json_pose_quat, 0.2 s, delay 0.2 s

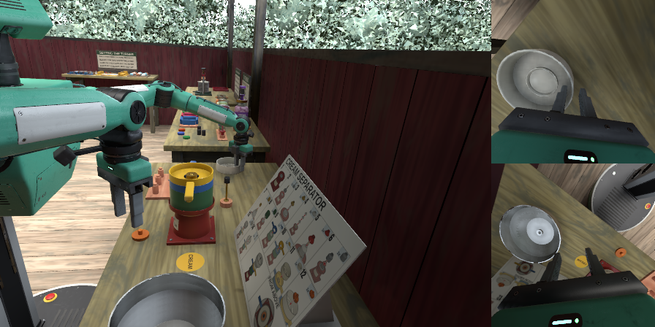R 388 -273 221, 0 -1 -100, -70 71 0, 48. L 701 454 21, -1 1 -100, 66 -76 -1, 24. Base. Camera 532 -791 537, 15 92 -37, 99 -13 6
{"right": {"position": [0.388, -0.273, 0.221], "rotation": [0.002, 0.378, -0.926, 0.002], "gripper": 0.048}, "left": {"position": [0.701, 0.454, 0.021], "rotation": [0.004, -0.937, -0.350, 0.004], "gripper": 0.024}, "base": [0.000, 0.000, 0.000]}

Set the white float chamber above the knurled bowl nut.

{"right": {"position": [0.387, -0.273, 0.221]}, "left": {"position": [0.701, 0.454, 0.016], "rotation": [0.004, -0.937, -0.350, 0.003]}}
